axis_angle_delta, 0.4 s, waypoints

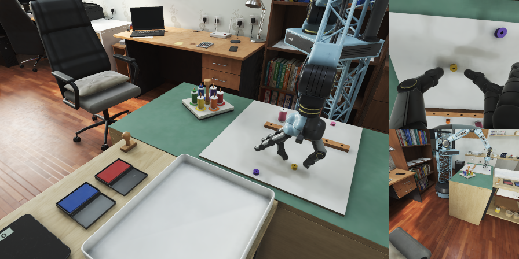R 536 634 835, 0 0 -100, 69 -73 0, 47, tips 0 -37 176, 30 125 157, 0 34 178, -30 122 160. Base. Camera 1014 1182 1390, -19 -81 -56, -97 24 -2

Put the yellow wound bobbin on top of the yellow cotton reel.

position: -0.2 0.0 -2.0; gripper: 1.7; thumb: 0.0 1.7 0.0; index: 0.0 0.0 0.0; middle: 0.0 -1.6 0.0; ring: 0.0 0.3 -0.3
base: 0.0 0.0 0.0
